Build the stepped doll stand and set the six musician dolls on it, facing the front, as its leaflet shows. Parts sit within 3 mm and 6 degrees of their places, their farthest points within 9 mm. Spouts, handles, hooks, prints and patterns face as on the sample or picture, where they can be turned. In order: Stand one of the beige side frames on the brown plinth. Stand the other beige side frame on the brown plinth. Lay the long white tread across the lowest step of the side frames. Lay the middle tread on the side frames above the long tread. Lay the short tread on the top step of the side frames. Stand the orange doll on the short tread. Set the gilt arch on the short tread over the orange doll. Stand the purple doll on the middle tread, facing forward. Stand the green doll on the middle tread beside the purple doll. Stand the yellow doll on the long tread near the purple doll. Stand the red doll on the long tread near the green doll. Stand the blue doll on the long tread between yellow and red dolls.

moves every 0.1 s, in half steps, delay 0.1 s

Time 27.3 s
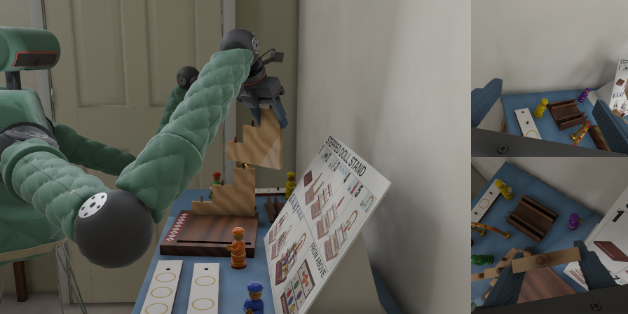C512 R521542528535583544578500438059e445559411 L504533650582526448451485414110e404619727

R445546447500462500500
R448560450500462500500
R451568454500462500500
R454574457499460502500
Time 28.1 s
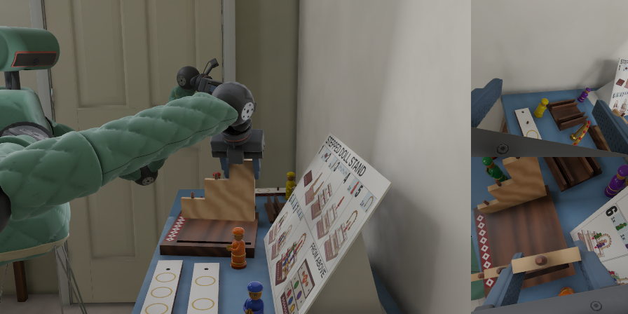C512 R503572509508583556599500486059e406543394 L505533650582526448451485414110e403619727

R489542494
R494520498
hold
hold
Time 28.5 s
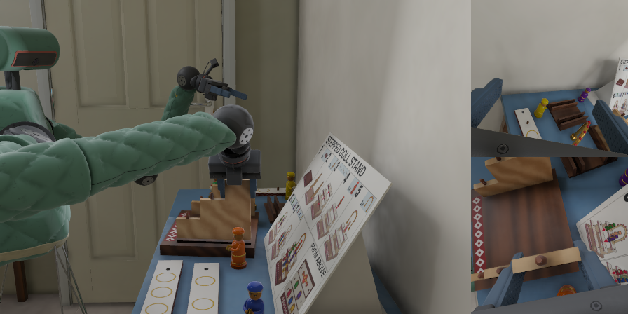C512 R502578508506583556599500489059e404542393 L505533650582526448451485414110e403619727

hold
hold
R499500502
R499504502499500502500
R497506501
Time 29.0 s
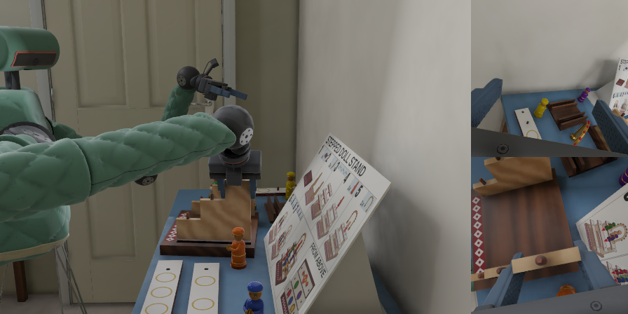C512 R502579508506583556599500489059e404542394 L505533650582526448451485414110e403619727

R497506501
R497506501
R497506501
R496506499
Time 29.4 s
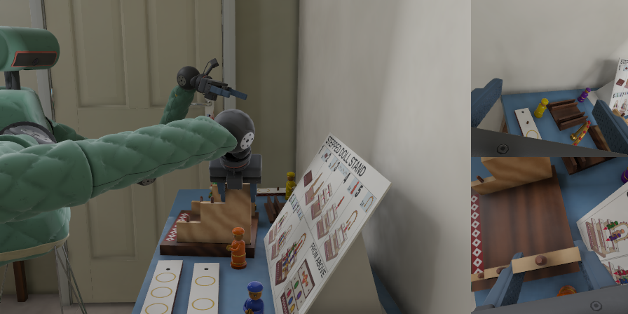C512 R502581508505583556599501489059e404542394 L505533650582526448451485414110e403619727

R497508501
R497506501499500497500
R497506503
R497506501
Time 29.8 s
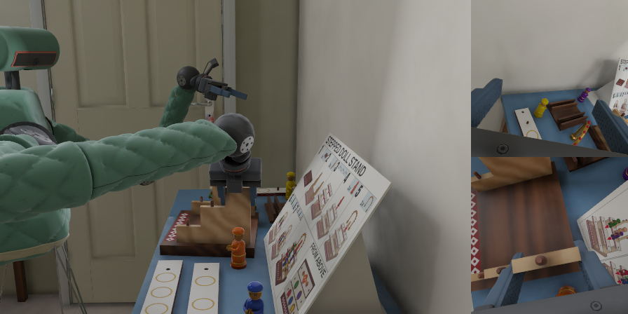C512 R502583508506583555599500490059e404542394 L505533650582526448451485414110e403619727

R497508501501500498500
R499508504501500496500
R499508504500500496500
hold
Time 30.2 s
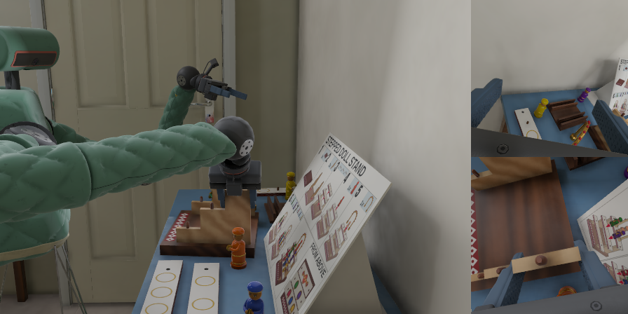C512 R502584508506583555599500490059e404541394 L504533650582526448451485414110e403619727

hold
R499502502501500498500
R499498502500500500513
hold
R497498501
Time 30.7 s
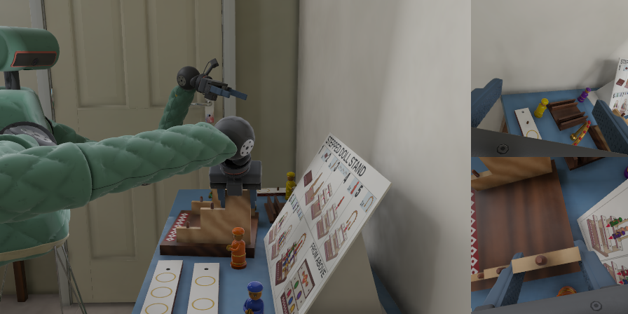C512 R502584508505583555599500490065e404542394 L505533650582526448451485414110e403619727

hold
hold
hold
hold
R497484497
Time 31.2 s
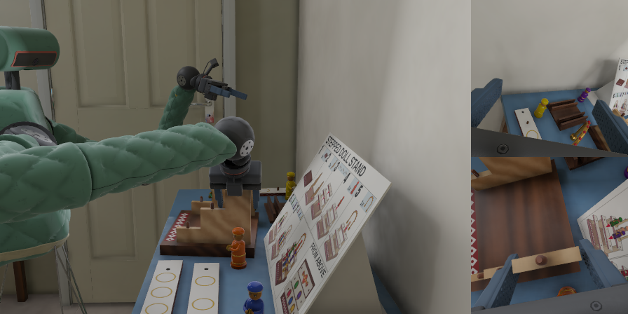C512 R502584508506583555599500490072e404541394 L505533650582526448451485414110e403619727

R497468490
R495446479
R487434467496500500495
R465450451485498501500e475490497
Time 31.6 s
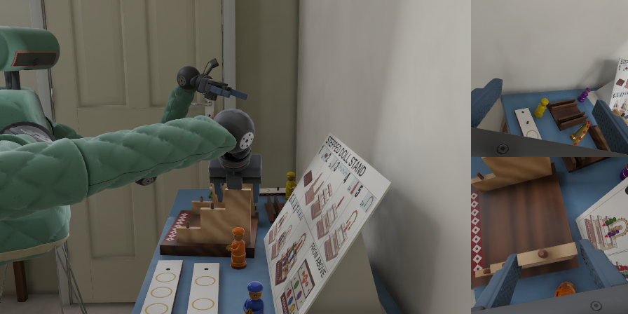C512 R502577504506583555599500490072e401540393 L505533650582526448451485414110e403619727

R446474435473496503500e461480496
R435492428467496503500e449476494
R430498424464496504500
R428502424463496503500
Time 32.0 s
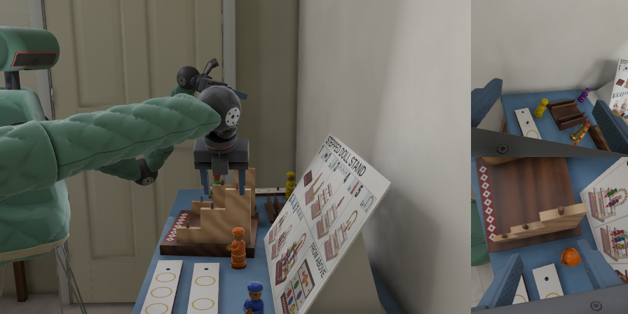C512 R491572490504592538600499492067e388534392 L505533650582526448451485414110e403619727

R432504425463496503500
R438516432464496504500
R444530438464496504500
R452546446463496503500
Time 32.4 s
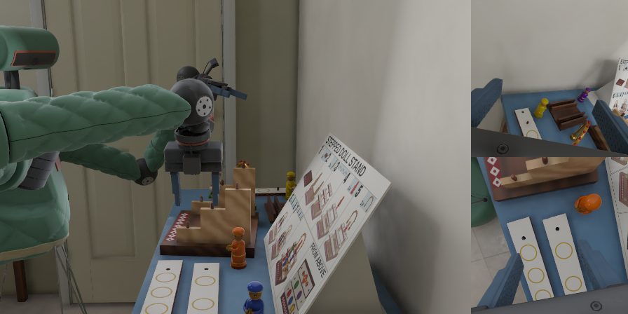C512 R477575475501599513600500495067e374525392 L504533650582526448451485414110e403619727

R455558449463496501500
R459566455463496501500e493474508
R463568456465496502500
R469568463468496501500
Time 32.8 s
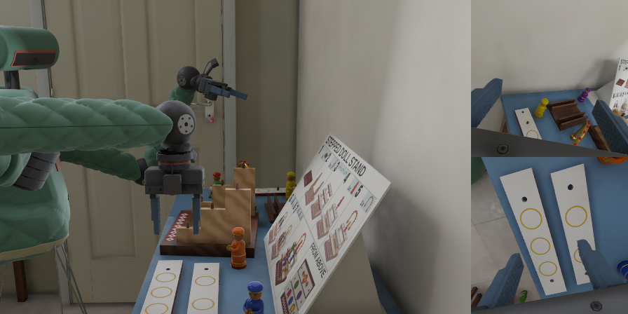C512 R469588464500599486600500498067e370518394 L504533650582526448451485414110e403620727

R472562466470498501500
R477546476477498500500
R484528485485498501500
R490512492
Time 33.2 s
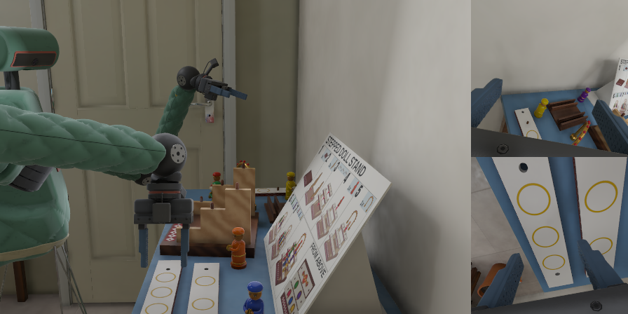C512 R464600458500595468600500500067e372514396 L505533650582526448451485414110e404619727

R496502499498500499500
hold
hold
R498506499
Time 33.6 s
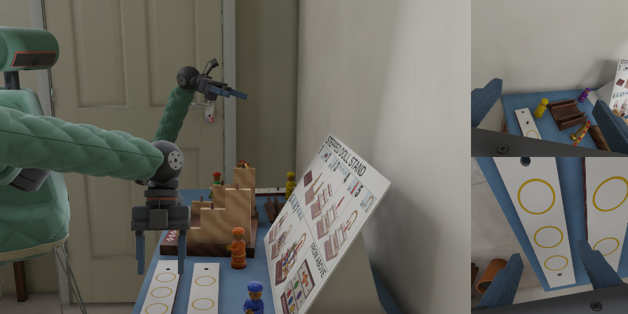C512 R463602457500594466600500500067e372514396 L505533650582526448451485414110e404619727

R498520495
R498534493
R497542490e523514496
R497536490
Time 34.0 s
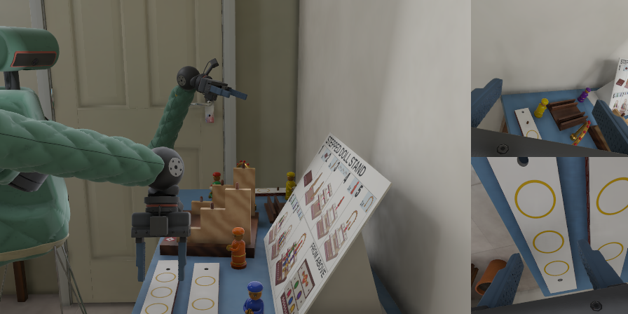C512 R463607456500594466600500500067e374515396 L505533650582526448451485414110e403619727

R498524495
R498510499
R498502499
R498498499
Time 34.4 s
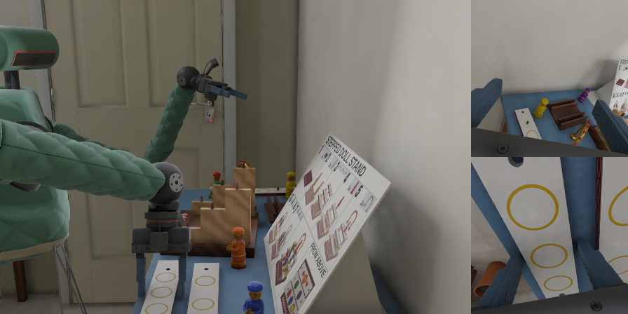C512 R463613455500594466600500500067e375515395 L505533650582526448451485414110e403619727

R497496501500500500477
R497496501
hold
hold
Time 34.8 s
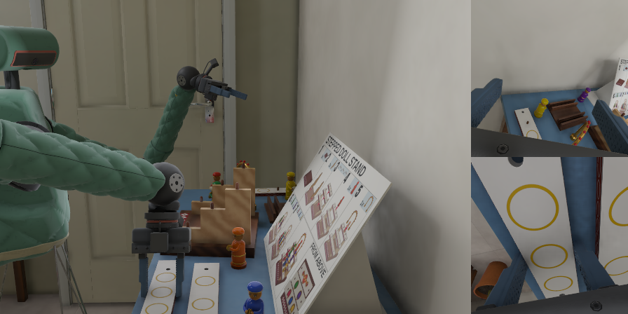C512 R463613455500594466600500500054e375515395 L505533650582526448451485414110e403619727

R497496501
R497482501
R497468501
R497460501
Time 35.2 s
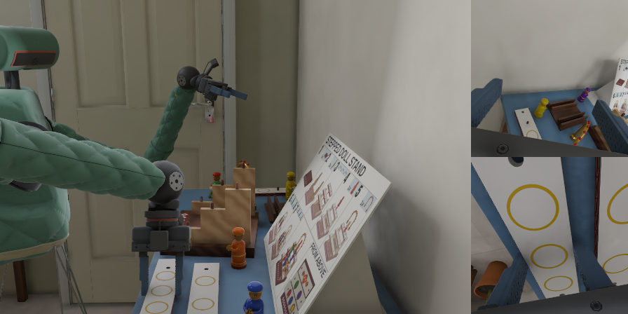C512 R463610455500594466600500500054e373514396 L505533650582526448451485414110e403619727

R497462501
R497476501
R500488500
hold
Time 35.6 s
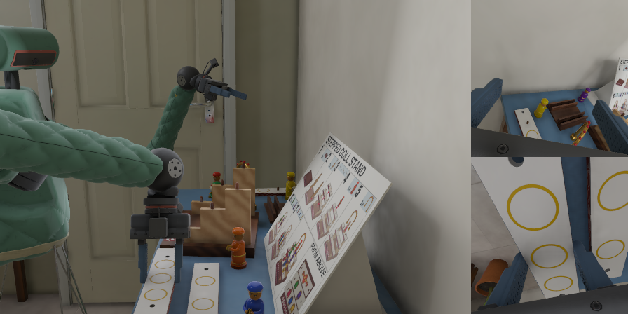C512 R463605455500594466600500500054e371513396 L505533650582526448451485414110e403619727

hold
R496492505498506499500
R496486509498512499500
R497480514500520500500
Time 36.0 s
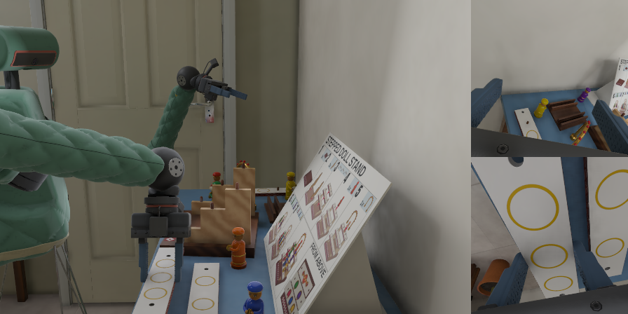C512 R463604455499594465600500496054e373513396 L505533650582526448451485414110e403619727

R498476516500528500500e530520494
R497470520500534500500
R498468523500536500500
R497466525500538500500
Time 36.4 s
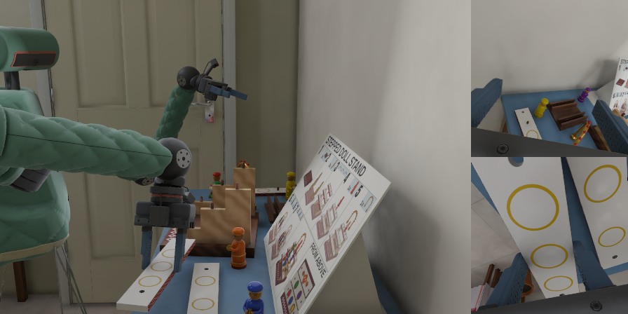C512 R463599459491594467596500473054e377516395 L505533650582526448451485414110e404619727

R497466525500538500500
R497466525500538500500
R497468525500536500500
R497468525500538500500
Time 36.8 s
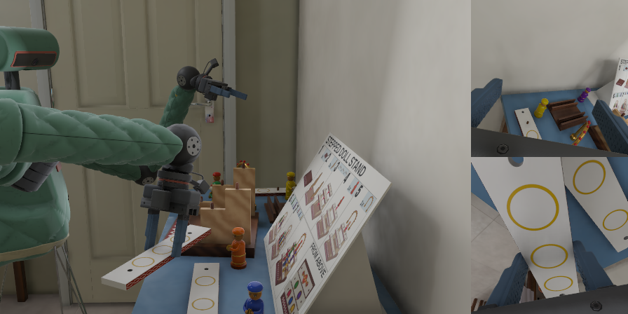C512 R463593464482594471585500447054e382518395 L505533650582526448451485414110e404619727

R497466525500538500500
R496466526500538500500e528486506
R496466526500538500500e524476509
R497466525500538500500e523486507
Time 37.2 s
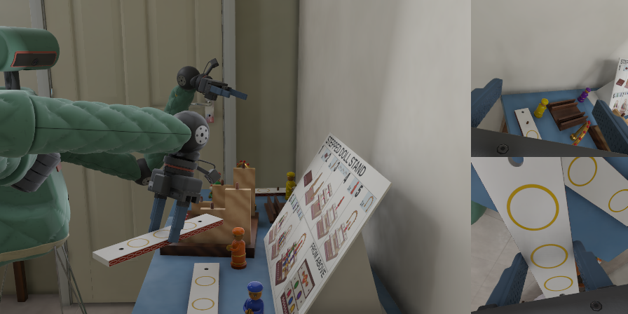C512 R463586470474594477566500425054e386515396 L505533650582526448451485414110e403619727

R499466525501538498500
R498468527500538500500
R498470527500536500500
R500472528500536500500
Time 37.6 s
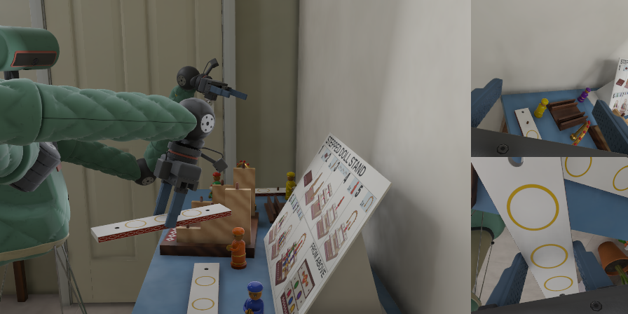C512 R463580475469594485543500410054e388514397 L505533650582526448451485414110e403619727

R499474530500538500500
R499478532500538500500
R499482536500538500500
R499488536502538501500
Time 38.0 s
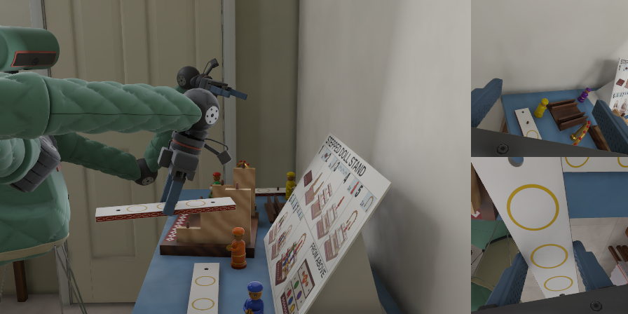C512 R463576483466594495513500401054e391513398 L505533650582526448451485414110e403619727

R501490537503538499500
R500492539501538498500
R502494541500538500500
R502498541500536500500
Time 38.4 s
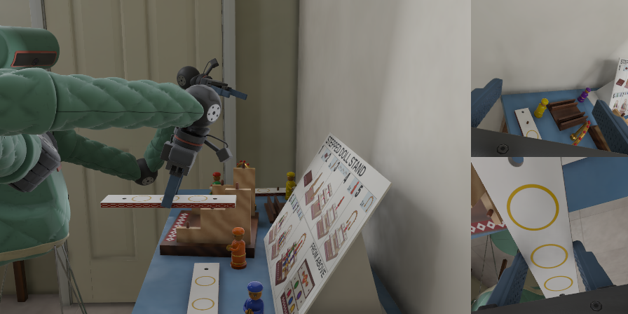C512 R464575490466594504488500401054e393512399 L505533650582526448451485414110e403619727

R503498542500536500500e528510500
R502496541500538500500e525510501
R502496539500538500500
R502496539501538498500
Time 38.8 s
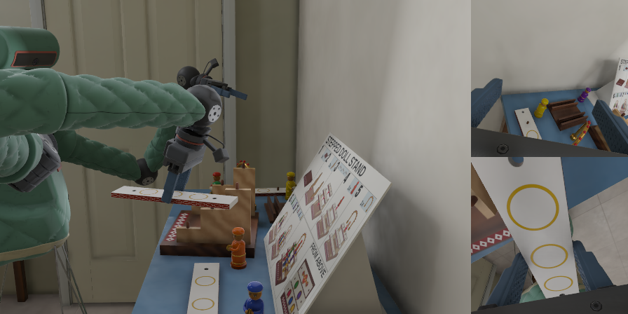C512 R465575499469594513461500408054e396512399 L505533650582526448451485414110e403619727

R503496542501538498500
R504496540500536500500
R504498540502536501500
R503500537503538499500
